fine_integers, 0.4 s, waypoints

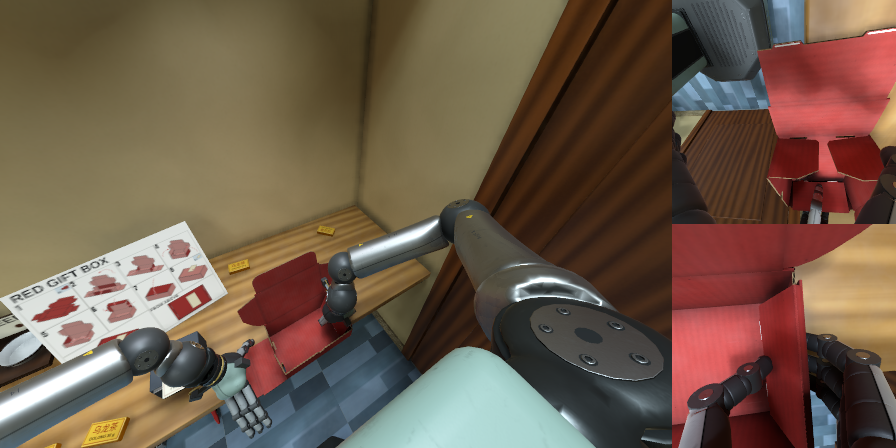R 451 -240 817, 29 -10 -95, 2 -99 11, 24, tips 0 -20 142, 23 22 145, 0 21 145, -23 21 145. L 394 35 833, -10 -39 -92, 98 -18 -3, 126, tips 0 100 127, 23 -101 129, 0 -102 129, -23 -102 129. Base. Camera 125 -43 1548, 64 -39 -66, -52 -86 0
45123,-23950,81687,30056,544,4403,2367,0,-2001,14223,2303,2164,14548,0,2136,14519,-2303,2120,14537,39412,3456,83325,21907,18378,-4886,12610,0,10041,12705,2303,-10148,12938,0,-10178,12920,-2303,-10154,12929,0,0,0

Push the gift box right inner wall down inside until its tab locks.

45099,-24094,81087,30048,624,4292,913,0,535,13022,2303,640,14116,0,710,14106,-2303,996,14209,43331,312,81918,18661,18320,-6291,12610,0,10243,12511,2303,-10256,12850,0,-10229,12886,-2303,-10215,12886,-3,-5,-1
